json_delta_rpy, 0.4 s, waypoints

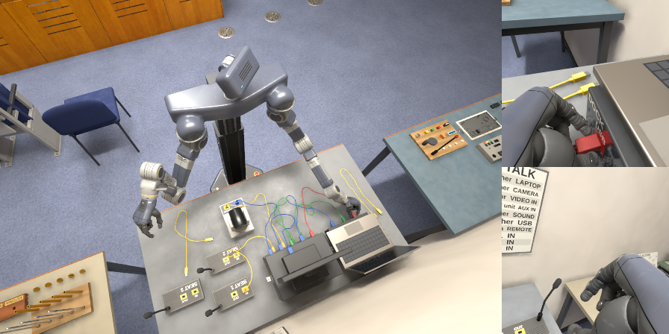R 412 -471 476, 47 -2 -88, 61 -72 34, 18, tips 15 24 124, 15 70 126, 6 44 74, -10 40 66, -21 39 59. L 613 486 42, 61 0 -79, 0 -100 0, 9, tips 12 -32 125, 16 -68 127, 6 -45 65, -10 -43 57, -22 -41 52. Base. Camera 736 -200 1477, -40 16 -90, 38 93 0

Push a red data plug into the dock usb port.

{"right": {"position": {"x": 0.0, "y": -0.3, "z": -0.2}, "grip": 0.19, "thumb": {"thumb_x": -0.1, "thumb_y": 0.1, "thumb_z": 0.0}, "index": {"index_x": -0.2, "index_y": 0.2, "index_z": 0.0}, "middle": {"middle_x": -0.1, "middle_y": 0.0, "middle_z": 0.0}, "ring": {"ring_x": -0.1, "ring_y": 0.1, "ring_z": 0.0}, "little": {"little_x": 0.3, "little_y": -0.1, "little_z": 0.0}}, "left": {"position": {"x": -0.3, "y": -0.6, "z": -0.5}, "rotation": {"roll": -0.1, "pitch": 0.0, "yaw": -0.1}, "grip": 0.71, "thumb": {"thumb_x": 4.0, "thumb_y": 41.0, "thumb_z": -0.6}, "index": {"index_x": -1.1, "index_y": -38.2, "index_z": -2.9}, "middle": {"middle_x": 0.0, "middle_y": 0.9, "middle_z": 8.5}, "ring": {"ring_x": 0.0, "ring_y": 2.2, "ring_z": 7.6}, "little": {"little_x": 0.5, "little_y": 1.5, "little_z": 5.1}}, "base": {"forward": -0.1, "left": 0.0, "turn_left": 0.0}}
